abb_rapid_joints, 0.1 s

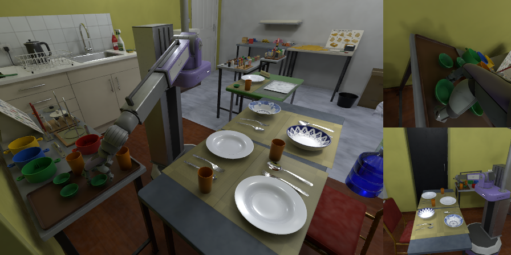R joints 83 73 239 -38 -62 80, 46 -757 25, 0 0 -100, -85 -53 0, 67, tips 15 6 122, 23 88 123, 6 89 123, -9 32 78, -19 32 70. Torso joints 693. Base. Camera 647 -1054 609, -41 74 -53, 89 46 -3
MoveAbsJ [83.1,73.3,239.2,-38.4,-61.7,80.3], vmax, fine, tool0;
g_MoveTo 67.1;
Set_thumb [15.4,6.4,122.1];
Set_index [23.4,88.4,123.0];
Set_middle [6.2,88.6,123.0];
Set_ring [-8.7,31.6,77.8];
Set_little [-18.6,31.8,70.2];
Set_torso [692.9];
Set_base [0.0,0.0,0.0];

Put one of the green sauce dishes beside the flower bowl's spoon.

g_MoveTo 62.0;
Set_thumb [15.4,8.4,122.1];
Set_index [23.5,86.2,122.7];
Set_middle [6.2,83.6,123.0];
Set_ring [-8.4,31.3,77.4];
Set_little [-18.1,32.0,70.4];
Set_base [0.0,-0.1,0.0];
